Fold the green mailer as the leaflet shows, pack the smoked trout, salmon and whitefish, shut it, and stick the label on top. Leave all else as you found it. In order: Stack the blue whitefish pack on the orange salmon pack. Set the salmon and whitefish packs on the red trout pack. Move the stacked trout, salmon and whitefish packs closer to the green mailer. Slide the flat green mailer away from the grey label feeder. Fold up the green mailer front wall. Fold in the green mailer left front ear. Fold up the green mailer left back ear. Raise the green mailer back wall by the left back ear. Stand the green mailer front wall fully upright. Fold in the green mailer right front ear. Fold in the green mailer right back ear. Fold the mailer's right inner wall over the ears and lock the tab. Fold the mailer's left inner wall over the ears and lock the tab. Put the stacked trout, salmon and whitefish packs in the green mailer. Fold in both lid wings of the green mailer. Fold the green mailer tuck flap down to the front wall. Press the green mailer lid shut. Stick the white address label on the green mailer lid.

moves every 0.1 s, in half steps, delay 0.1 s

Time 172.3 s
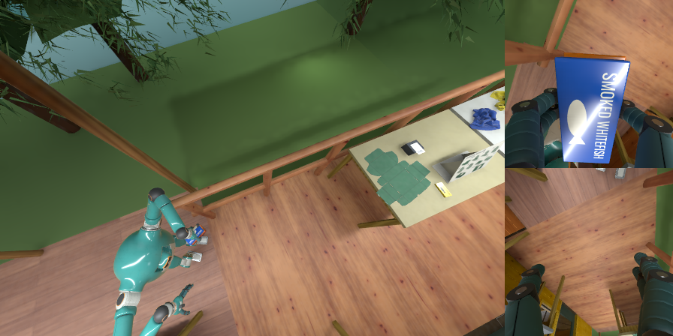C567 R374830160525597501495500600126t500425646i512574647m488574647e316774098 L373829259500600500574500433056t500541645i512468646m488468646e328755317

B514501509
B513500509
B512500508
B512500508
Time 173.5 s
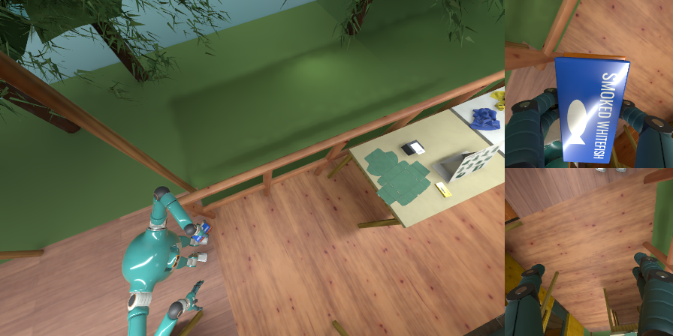C567 R392830165525597503489500599126t500425646i512574647m488574647e338774099 L385829264500600500578500438056t500541645i512468646m488468646e336755319

B506500504
B506500504
B506500504
B505500503
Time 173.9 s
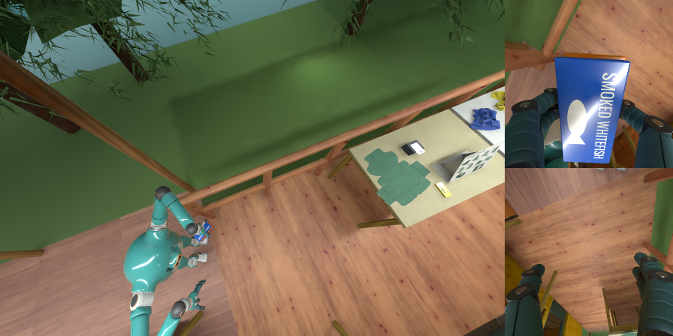C567 R395829166525597503487500599126t500425646i512574647m488574647e342774100 L387829265500600500579500439056t500541645i512468646m488468646e338755319

B504500502
B503500502
B502500502
hold
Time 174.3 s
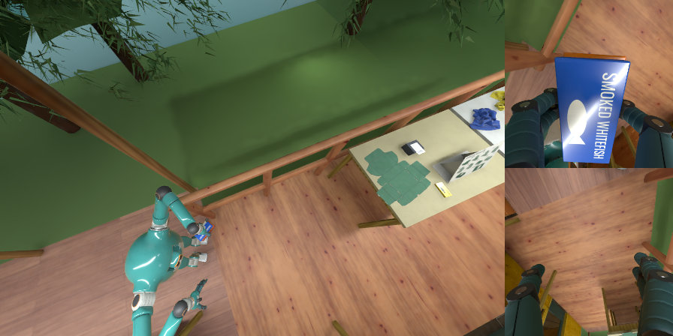C567 R397830167525597504487500599126t500425646i512574647m488574647e344774100 L388829266500600500580500439056t500541645i512468646m488468646e338755320

B501500500
hold
B501500500
B502500501
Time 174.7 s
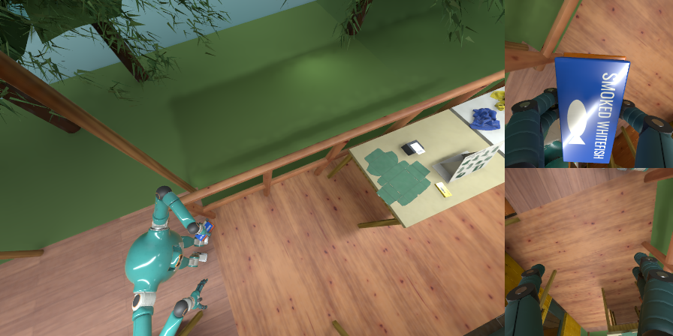C567 R398830167525597504487500599126t500425646i512574647m488574647e344774100 L389829266500600500580500439056t500541645i512468646m488468646e339755320

B504500501
B505500501
B507500501
Li500509499m500512497 B508500501
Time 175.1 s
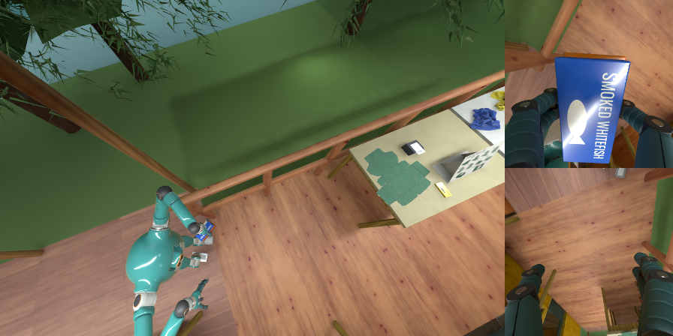C567 R400830167525597504486500599126t500425646i512574647m488574647e347774100 L391829266500600500580500440056t500541645i512468646m488468646e340755320

B508500501
B509500502
B510500502
B510500502
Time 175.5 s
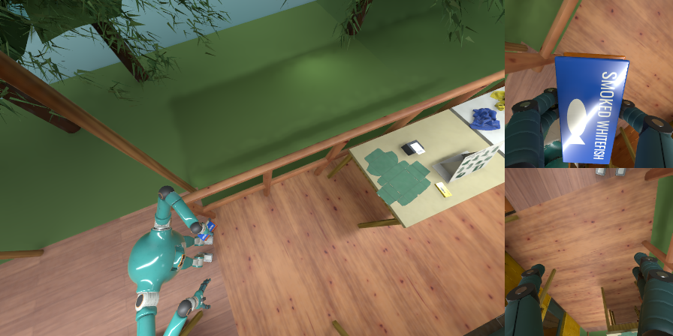C567 R404829167525597504486500599126t500425646i512574647m488574647e351774100 L394829267500600500580500440056t500541645i512467647m488468646e344755320

B510500501
B511500501
B511500502
B510500502
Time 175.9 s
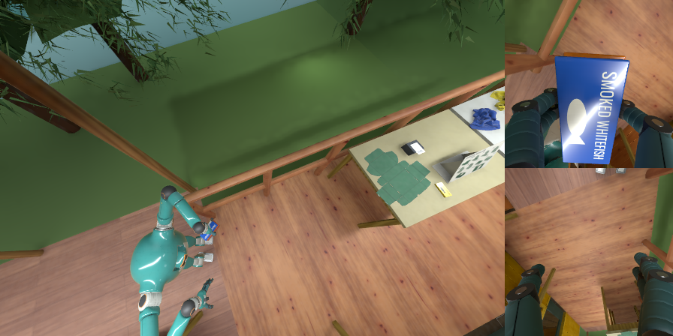C567 R410830168525597504485500599126t500425646i512574647m488574647e356774100 L399829267500600500580500441056t500541645i512467647m488468646e348755320

B509500502
B508500501
B508500501
B507500501
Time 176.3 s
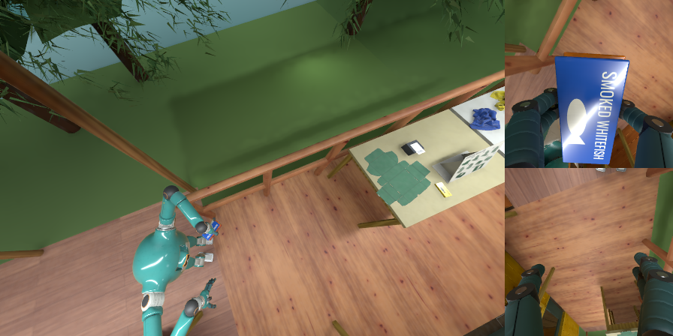C567 R413829168525597504485500599126t500425646i512574647m488574647e360774100 L402829267500600500581500441056t500541645i512467647m488468646e351755320

B506500501
B504500501
B502500501
hold
